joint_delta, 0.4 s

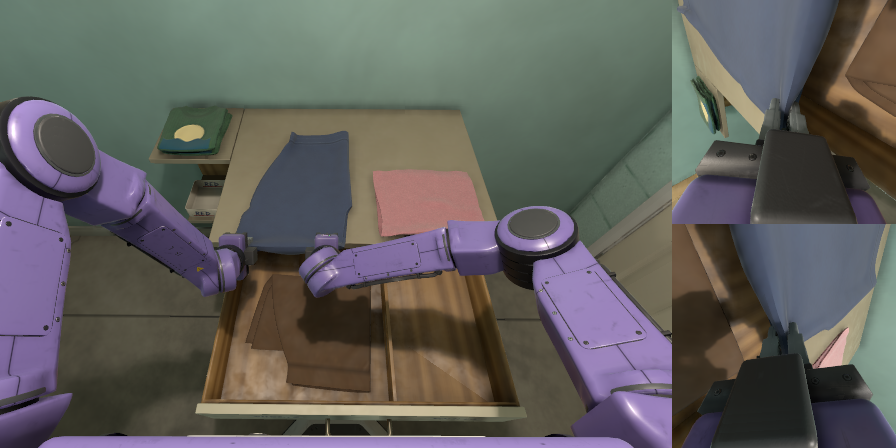R joints 75 10 64 89 -132 -82 42, 538 20 830, 71 -1 -71, 71 -1 71, 15. L joints 112 10 10 111 -159 -51 85, 538 221 830, 71 0 -71, -71 0 -71, 15. Torso joints 810. Base. Head 0 55. Camera 123 0 1516, 57 0 -82, 0 -100 0

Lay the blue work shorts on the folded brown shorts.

R504504501514505490505495 L508502500513502494500495 B500500500
